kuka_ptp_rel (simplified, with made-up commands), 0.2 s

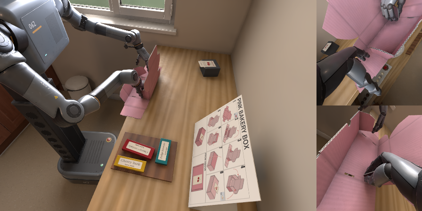R joints 35 19 -70 89 24 -51 12, 482 103 868, 11 -12 -99, 45 89 -6, 0, tips 16 35 124, 24 50 122, 6 50 124, -13 51 120. L joints -10 51 -8 106 61 -54 -21, 459 374 889, -8 2 -100, -85 53 8, 96, tips 17 13 122, 29 -107 123, 6 -107 124, -18 -107 121. Torso joints 799. Base. Camera 587 -649 1605, 0 67 -74, 100 4 3

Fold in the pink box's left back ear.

L: PTP_REL {A1 0.57, A2 -1.25, A3 0.44, A4 -0.76, A5 -4.88, A6 -1.16, A7 8.46}
